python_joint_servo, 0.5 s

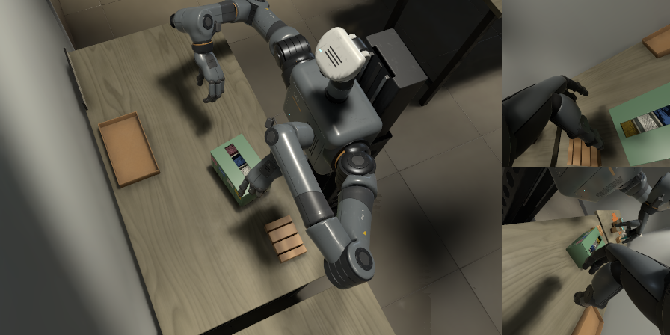R joints -7 70 28 124 -65 93 98, 348 -255 1009, 35 5 -93, -30 95 -7, 50, tips 17 14 124, 27 80 125, 6 80 125, -16 80 121. L joints 91 76 -53 144 -93 106 -75, 334 116 1026, 1 0 -100, -94 -35 -1, 61, tips 17 6 124, 28 -98 125, 6 -44 75, -13 -40 67. Torso joints 562. Base. Camera 584 491 2158, -21 -35 -91, -92 39 6
right.servo_j([-0.124, 1.225, 0.492, 2.169, -1.131, 1.629, 1.716])
right.gripper.move(0.050)
right.move_thumb(0.017, 0.014, 0.124)
right.move_index(0.027, 0.080, 0.125)
right.move_middle(0.006, 0.080, 0.125)
right.move_ring(-0.016, 0.080, 0.121)
left.servo_j([1.595, 1.335, -0.920, 2.507, -1.627, 1.845, -1.315])
left.gripper.move(0.061)
left.move_thumb(0.017, 0.006, 0.124)
left.move_index(0.028, -0.098, 0.125)
left.move_middle(0.006, -0.044, 0.075)
left.move_ring(-0.013, -0.040, 0.067)
torso.move(0.562)
base.move(0.000, 0.000, 0.000)

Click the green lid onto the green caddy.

finish()
